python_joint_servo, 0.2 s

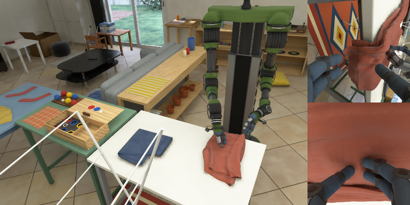R joints -25 21 76 4 -51 -158, 618 82 804, 0 34 -94, -99 -15 -5, 12, tips 0 -15 146, 12 14 147, -12 14 146. L joints 11 -36 104 -47 42 -137, 404 172 790, 81 -27 -53, 50 -16 85, 52, tips 0 35 145, 12 -34 147, -12 -34 146. Torso joints 597. Base. Camera 1766 401 1852, -69 -50 -52, -54 84 -9
right.servo_j([-0.432, 0.370, 1.332, 0.076, -0.893, -2.761])
right.gripper.move(0.012)
right.move_thumb(0.000, -0.015, 0.146)
right.move_index(0.012, 0.014, 0.147)
right.move_middle(-0.012, 0.014, 0.146)
left.servo_j([0.198, -0.634, 1.809, -0.812, 0.736, -2.393])
left.gripper.move(0.052)
left.move_thumb(0.000, 0.035, 0.145)
left.move_index(0.012, -0.034, 0.147)
left.move_middle(-0.012, -0.034, 0.146)
torso.move(0.597)
base.move(0.000, 0.000, 0.000)

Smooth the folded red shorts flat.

right.servo_j([-0.432, 0.371, 1.329, 0.077, -0.889, -2.763])
right.gripper.move(0.011)
right.move_index(0.012, 0.013, 0.146)
right.move_middle(-0.012, 0.014, 0.147)
left.move_thumb(0.000, 0.034, 0.145)
